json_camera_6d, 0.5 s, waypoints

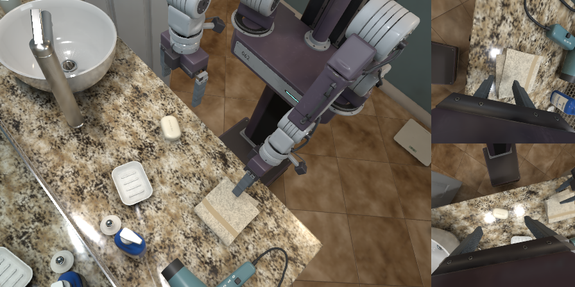R -89 -149 774, -16 47 87, 67 69 -26, 110. L 80 125 865, -41 64 65, -61 33 -72, 50. Camera 847, 16 -48 -87
{"right": {"position": [-0.089, -0.149, 0.774], "rotation": [0.723, -0.543, 0.427, 0.673, 0.693, -0.259], "gripper": 0.110}, "left": {"position": [0.080, 0.125, 0.865], "rotation": [0.677, 0.691, -0.252, -0.608, 0.333, -0.720], "gripper": 0.050}}

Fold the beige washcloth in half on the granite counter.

{"right": {"position": [-0.089, -0.148, 0.774], "rotation": [0.723, -0.542, 0.427, 0.673, 0.693, -0.259], "gripper": 0.110}, "left": {"position": [0.066, 0.145, 0.880], "rotation": [0.677, 0.691, -0.252, -0.608, 0.332, -0.722], "gripper": 0.050}}
